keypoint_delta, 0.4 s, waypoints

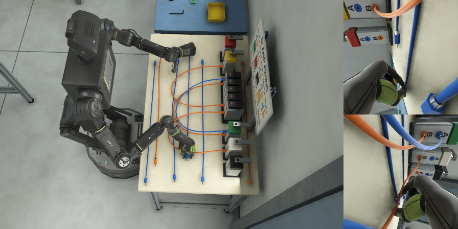R 62 1594 487, 1 61 -79, 100 -4 -2, 13, tips 15 27 125, 15 68 125, 6 43 74, -10 40 66, -21 39 60. L 90 1593 1181, 6 61 79, -100 3 5, 0, tips 16 -38 122, 17 -54 123, 6 -44 72, -10 -40 65, -21 -39 58. Base. Camera 1607, -1 91 42, 100 1 0

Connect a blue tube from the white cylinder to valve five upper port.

R500502512505500499496501500t501499500i500498500m500500500r500500500l500500500 L499502501490501500511501499t499509503i498490502m500500502r500500502l500500501 B500500500
